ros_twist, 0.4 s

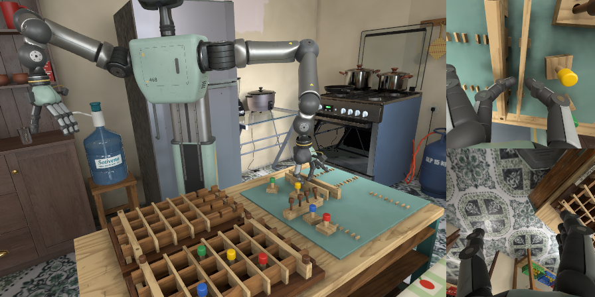R 484 -268 349, 0 0 -100, 0 100 0, 126, tips 0 -75 145, 23 74 147, 0 74 147, -23 74 147. L 169 573 54, -6 7 -100, 70 -71 -9, 14, tips 0 16 144, 23 -102 129, 0 -15 146, -23 -102 129. Base. Camera 1210 511 542, -92 -24 -32, -23 97 -6

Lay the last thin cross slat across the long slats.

right_twist: {linear: {x: 0.000, y: 0.000, z: 0.000}, angular: {x: 0.00, y: 0.00, z: 0.00}}
right_gripper: {position: 0.126}
right_thumb: {thumb_x: 0.000, thumb_y: 0.000, thumb_z: 0.000}
right_index: {index_x: 0.000, index_y: 0.000, index_z: 0.000}
right_middle: {middle_x: 0.000, middle_y: 0.000, middle_z: 0.000}
right_ring: {ring_x: 0.000, ring_y: 0.000, ring_z: 0.000}
left_twist: {linear: {x: -0.001, y: -0.001, z: -0.001}, angular: {x: 0.00, y: 0.00, z: 0.00}}
left_gripper: {position: 0.013}
left_thumb: {thumb_x: 0.000, thumb_y: 0.000, thumb_z: 0.000}
left_index: {index_x: 0.000, index_y: 0.000, index_z: 0.000}
left_middle: {middle_x: 0.000, middle_y: 0.001, middle_z: 0.002}
left_ring: {ring_x: 0.000, ring_y: 0.000, ring_z: 0.000}
cmd_vel: {linear: {x: 0.000, y: 0.000}, angular: {z: 0.000}}
